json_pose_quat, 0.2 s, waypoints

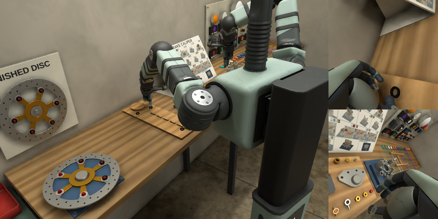R 454 -300 1071, 0 0 -100, 62 -79 0, 23, tips 13 21 104, 20 58 105, 5 57 105, -9 34 55. L 654 58 884, -2 0 -100, -93 37 2, 18, tips 13 -18 90, 14 -61 91, 6 -36 62, -8 -34 55. Base. Camera -409 618 1511, 75 -45 -49, -55 -83 -8
{"right": {"position": [0.454, -0.300, 1.071], "rotation": [0.002, -0.945, -0.327, -0.001], "gripper": 0.023, "thumb": [0.013, 0.021, 0.104], "index": [0.020, 0.058, 0.105], "middle": [0.005, 0.057, 0.105], "ring": [-0.009, 0.034, 0.055]}, "left": {"position": [0.654, 0.058, 0.884], "rotation": [0.005, 0.560, -0.829, -0.005], "gripper": 0.018, "thumb": [0.013, -0.018, 0.090], "index": [0.014, -0.061, 0.091], "middle": [0.006, -0.036, 0.062], "ring": [-0.008, -0.034, 0.055]}, "base": [0.000, 0.000, 0.000]}

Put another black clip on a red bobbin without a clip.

{"right": {"position": [0.454, -0.299, 1.071], "rotation": [0.006, -0.946, -0.324, -0.003], "gripper": 0.024, "thumb": [0.012, 0.021, 0.104], "middle": [0.005, 0.058, 0.105], "ring": [-0.009, 0.034, 0.054]}, "left": {"position": [0.654, 0.058, 0.869], "rotation": [0.005, 0.565, -0.825, -0.004], "gripper": 0.019, "index": [0.015, -0.061, 0.091], "middle": [0.006, -0.037, 0.061]}}
